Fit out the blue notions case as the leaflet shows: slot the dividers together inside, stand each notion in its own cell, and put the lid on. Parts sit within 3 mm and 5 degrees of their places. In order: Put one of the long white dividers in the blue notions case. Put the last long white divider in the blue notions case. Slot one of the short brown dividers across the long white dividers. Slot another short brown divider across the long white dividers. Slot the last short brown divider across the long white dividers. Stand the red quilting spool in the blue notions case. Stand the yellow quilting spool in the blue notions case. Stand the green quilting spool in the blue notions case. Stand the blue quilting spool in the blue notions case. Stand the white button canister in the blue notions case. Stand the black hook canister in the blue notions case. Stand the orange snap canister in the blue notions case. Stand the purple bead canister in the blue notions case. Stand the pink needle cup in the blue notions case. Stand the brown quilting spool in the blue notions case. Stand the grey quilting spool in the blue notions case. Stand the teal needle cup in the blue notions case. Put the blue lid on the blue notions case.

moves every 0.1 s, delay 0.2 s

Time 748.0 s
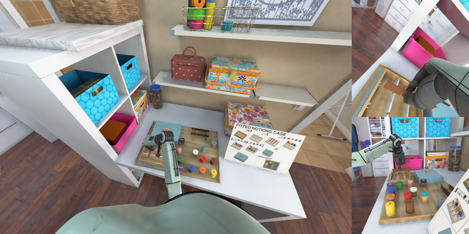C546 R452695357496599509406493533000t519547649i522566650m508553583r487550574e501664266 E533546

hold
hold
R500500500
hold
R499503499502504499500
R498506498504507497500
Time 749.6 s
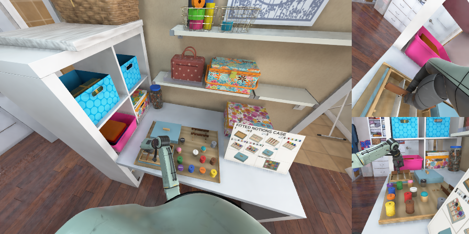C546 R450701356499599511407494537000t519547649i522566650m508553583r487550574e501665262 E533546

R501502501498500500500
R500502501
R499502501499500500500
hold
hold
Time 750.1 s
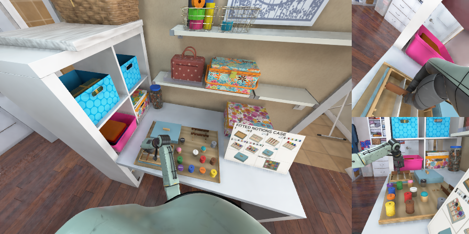C546 R450702356498600509407495537000t519547649i522566650m508553583r487550574e501665263 E533546

hold
R500494500
R500489500
R501489500501501500500
R501492500503501500500
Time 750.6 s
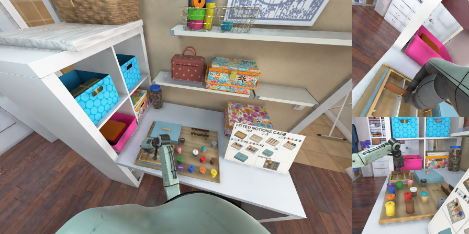C546 R450700357498600509407495538000t519547649i522566650m508553583r487550574e501664264 E533546

R501495499504501500500
R501498499504501500500
R500499499504502500500
R500499499505502500500
R501499499505501500500
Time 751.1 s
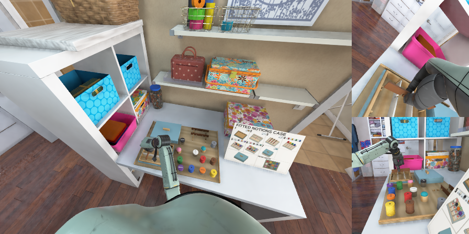C546 R450697357498599516409492540000t519547649i522566650m508553583r487550574e501665260 E533546

R501499499504501500500
hold
hold
hold
R500504501496497499500
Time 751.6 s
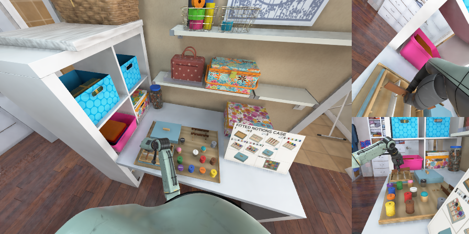C546 R450697357498598521409490541000t519547649i522566650m508553583r487550574e502666257 E533546

R499508501492495499500
R499508502
R499506501
R499503499
R498501498
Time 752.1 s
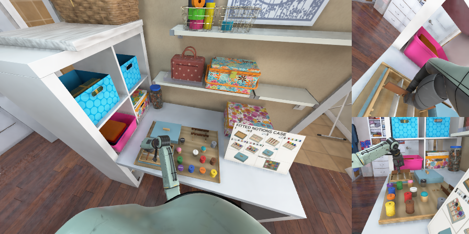C546 R450700357499599514407493537000t519547649i522566650m508553583r487550574e501665261 E533546

R499501499
R500502500
R501503500498500500500
R501503500497500501500
R501501500498500501500
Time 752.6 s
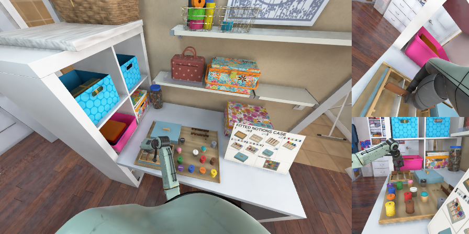C546 R450701356499599513407494537000t519547649i522566650m508553583r487550574e501665261 E533546

R501501500
R500502501498500500500
R500502501
R500501501499500500500
hold
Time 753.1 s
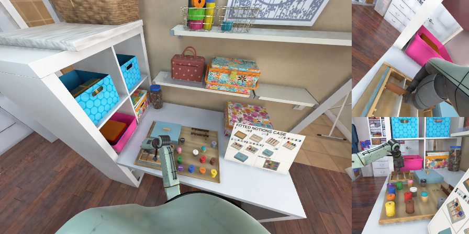C546 R450702357498600509407494537000t519547649i522566650m508553583r487550574e501665263 E533546

hold
R500500500
Rt502507498i500494499
R500502500t503514495i502486496
R499504499499500501500t504523491i504478491m500500498r500500498
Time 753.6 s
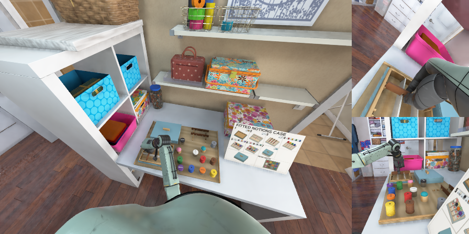C546 R450702357498600509407494537000t519547649i522566651m508553583r487550574e501665263 E533546

R499506499t505526489i505475488m500500496r500501497
R500507499r500501497
R499509498m500500496r500501497
R499508500t505519492i503481492m500500498
R500506500t503507498i502494498m500500501r500500501
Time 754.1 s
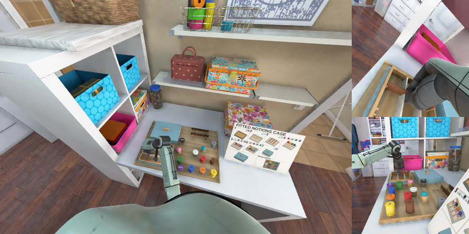C546 R450706356497600508408494538000t518548648i522564650m508553579r487551571e501665263 E533546

R500504500t501500500i501501500
Rt501500500
Rt501500500i500501500
Rt501500500
Rt502498500i500503500
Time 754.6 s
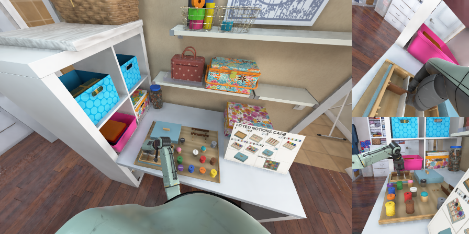C546 R450707356497600508407494537000t517546649i523566650m508553580r487551571e501665263 E533546

Rt502493500i499507500m500500503r500499503
Rt503492500m500500506r500498505
Rt504492500i499503500m500500507r500499506
R500499499i499500500m500500505r500499504
R500492498r500499503
R500483499t504497501m500500502
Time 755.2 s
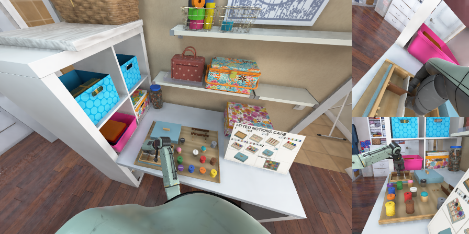C546 R450707357497600508407494537004t518540648i522573650m508552587r487549577e501665263 E533546

R500474499r500500501
R500469500t503500501
R500467501t499503500
R500467501t498504500
R501467500t498503500
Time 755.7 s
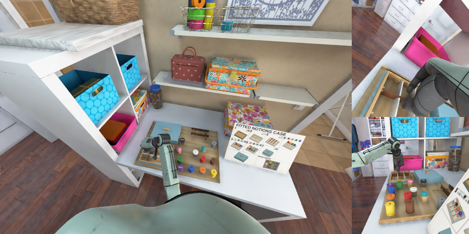C546 R450695356497600509407494537007t522537649i521572650m508552589r487548579e500664265 E533546

R503468501499501500500
R513472506499505500500
R524478512500510500500
R534488517500515501500
R541497519499517501500
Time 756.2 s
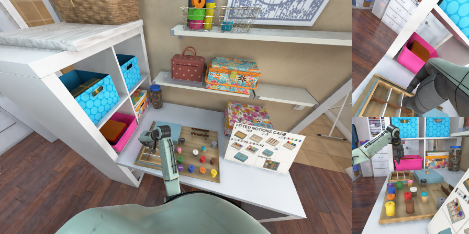C546 R454678358497600508410494543003t520540649i521572650m508552589r487548580e501663271 E533546

R543500519499518501500
R542500520500519500500
R542500520500519500500
R542500520500518500500
R543500520500518500500
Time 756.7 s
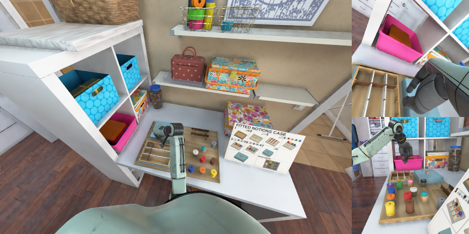C546 R476676369498600508429493570003t520540649i521572650m508552589r487548580e506663272 E533546

R543501520500519500500
R542501520500519500500
R542500520501518500500
R543500520501518500500
R543500520500519500500
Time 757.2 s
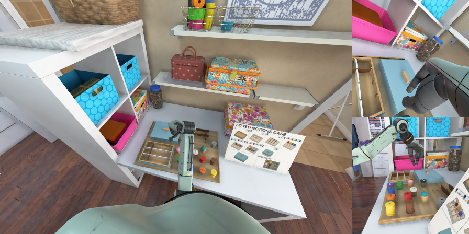C546 R500676380499600508458492591003t520540649i521572650m508552589r487548580e510661275 E533546

R542500520500519500500
R542500521500518500500
R542500520500518500500
R542500520501519499500
R543500520500519499500
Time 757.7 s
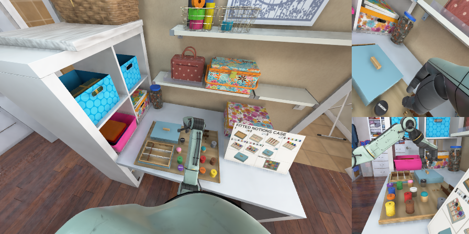C546 R524676391500600507492493599003t520540649i521572650m508552589r487548580e516658282 E533546

R542501520500518500500
R537508518501516500500
R530517515501513500500
R517526508500508499500
R505531503
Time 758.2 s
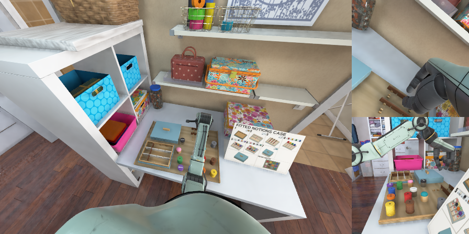C546 R546679401501600507525493597003t520540649i521572650m508552589r487548580e521653290 E533546

R499534500
R498533500
R498528500
R499521500
R500511500
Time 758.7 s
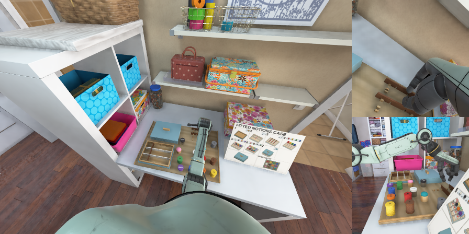C546 R549695403502600506530494595003t520540649i521572650m508552589r487548580e520655288 E533546

hold
hold
R500507500
R499515500
R499517500
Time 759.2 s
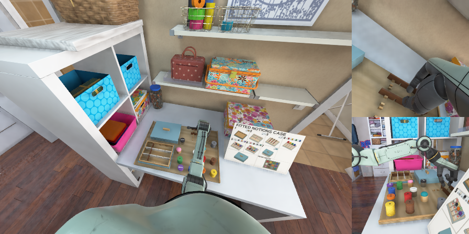C546 R549700403502600507530493595003t520540649i521572650m508552589r487548580e520655287 E533546

R500515501501500500500
R500513500
R500509499t499503500i500498500
R500506500t499506500i500495500
R500503500i501494500
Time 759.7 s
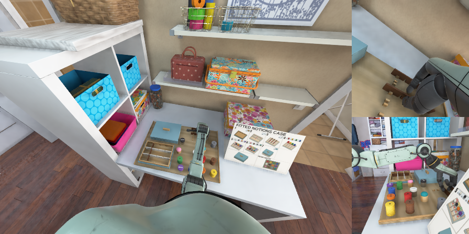C546 R549708403502600507530493595003t520541649i521572650m508552589r487548580e519656286 E533546

Rt500506500i501494500
R500500500t501501500i501494500
Rt500504498i500497498m500500499r500500499
Ri500498498m500500497r500500497
Rt500508498i500496499m500500496r500500497
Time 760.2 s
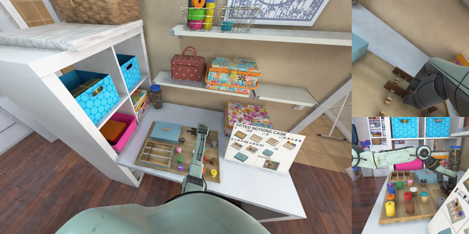C546 R549709403502600507530492595000t519545650i522565651m508552589r487548579e520656286 E533546

Rt501507499r500501497
Ri501495499m500500498r500501498
hold
hold
hold
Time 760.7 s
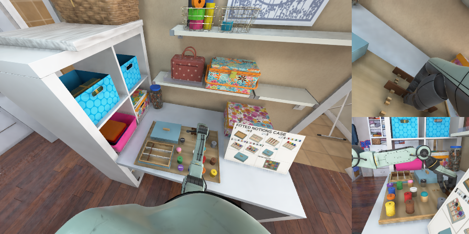C546 R549709403502600507530492595000t519546649i522565651m508552585r487549575e520656286 E533546

R500492500
R500483500
R496476498500498500500
R491473495500495500500
R483476490500491500500
